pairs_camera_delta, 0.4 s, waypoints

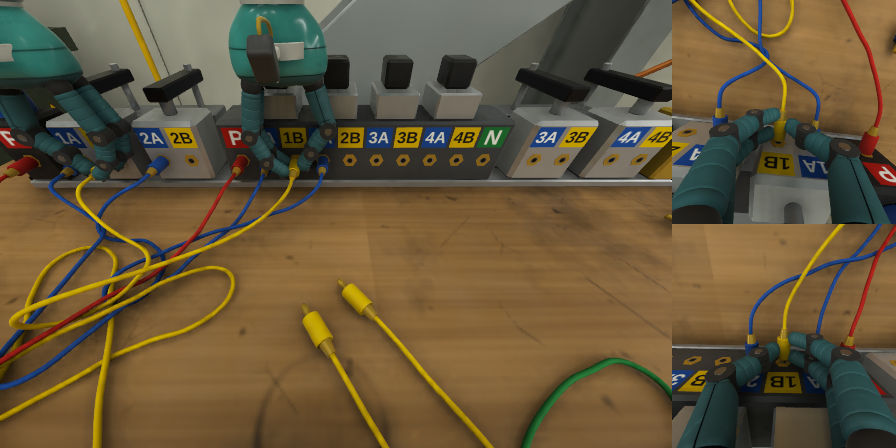R -54 -79 303, 0 74 67, -100 5 -6, 7, tips 0 -12 144, 12 13 146, -12 11 146. L -303 -74 299, 0 76 65, -100 6 -7, 6, tips 0 9 143, 12 -12 147, -12 -17 145. Base. Head 0 43. Camera 203, 0 -73 -68

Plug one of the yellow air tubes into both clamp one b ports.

R: position x=+0 y=-10 z=+9 rotation rx=+0.1 ry=-0.1 rz=+0.0 grip=-7 thumb thumb_x=+0 thumb_y=+26 thumb_z=-15 index index_x=+0 index_y=-22 index_z=-11 middle middle_x=+0 middle_y=-22 middle_z=-11 | L: position x=+0 y=-4 z=+4 rotation rx=+0.4 ry=-0.1 rz=-0.2 grip=-6 thumb thumb_x=+0 thumb_y=-24 thumb_z=-14 index index_x=+0 index_y=+24 index_z=-12 middle middle_x=+0 middle_y=+19 middle_z=-8 | base forward=+0 left=+0 turn_left=+0.0 | head pan=+0.1 tilt=-0.1
